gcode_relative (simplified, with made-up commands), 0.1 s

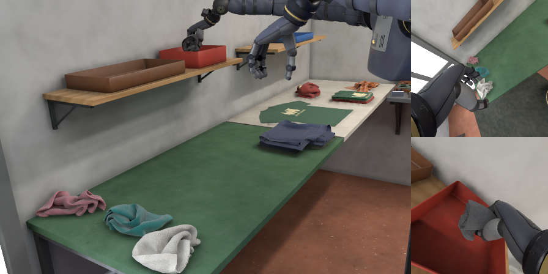R 737 -526 465, 15 -7 -99, 89 -43 16, 8, tips 13 36 125, 21 59 126, 4 59 125, -13 55 122, -28 55 109. L 459 288 483, 0 0 -100, -82 58 0, 52, tips 15 -13 124, 21 -80 125, 4 -80 125, -13 -81 122, -27 -83 109. Base. Camera 548 1229 647, 9 -94 -32, -100 -7 -5

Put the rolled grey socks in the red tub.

T1 G91 G1 X0.2 Y-0.1 Z-2.7 A0.0 B0.0 C0.0 S0.0
T1 M100 (thumb) 0.0 -1.6 0.5
T2 G91 G1 X0.0 Y0.0 Z0.0 A0.0 B0.0 C0.0 S51.9
